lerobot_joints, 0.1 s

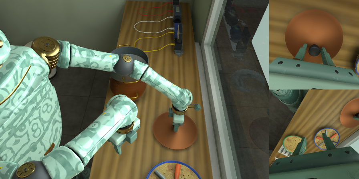R joints 107 -5 -100 75 -106 99 -113, 442 86 299, 1 0 -100, 34 94 0, 55. L joints 71 35 -85 40 108 -81 -138, 571 401 55, 1 0 -100, 24 -97 1, 48. Torso joints 395. Base. Camera 633 -279 1068, -25 61 -75, 92 38 0
{"right_j1.pos": 107.2, "right_j2.pos": -4.7, "right_j3.pos": -100.2, "right_j4.pos": 75.2, "right_j5.pos": -105.9, "right_j6.pos": 99.3, "right_j7.pos": -112.7, "right_grip.pos": 50, "left_j1.pos": 70.9, "left_j2.pos": 35.0, "left_j3.pos": -85.5, "left_j4.pos": 39.9, "left_j5.pos": 107.9, "left_j6.pos": -81.4, "left_j7.pos": -137.9, "left_grip.pos": 44, "t1.pos": 394.7, "forward.pos": 0.0, "left.pos": 0.0, "turn_left.pos": 0.0}

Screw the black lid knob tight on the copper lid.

{"right_j1.pos": 107.2, "right_j2.pos": -4.7, "right_j3.pos": -100.2, "right_j4.pos": 75.2, "right_j5.pos": -105.9, "right_j6.pos": 99.4, "right_j7.pos": -112.7, "right_grip.pos": 50, "left_j1.pos": 72.7, "left_j2.pos": 34.7, "left_j3.pos": -90.5, "left_j4.pos": 39.3, "left_j5.pos": 111.7, "left_j6.pos": -80.0, "left_j7.pos": -112.1, "left_grip.pos": 44, "t1.pos": 394.3, "forward.pos": 0.1, "left.pos": 0.0, "turn_left.pos": 0.0}
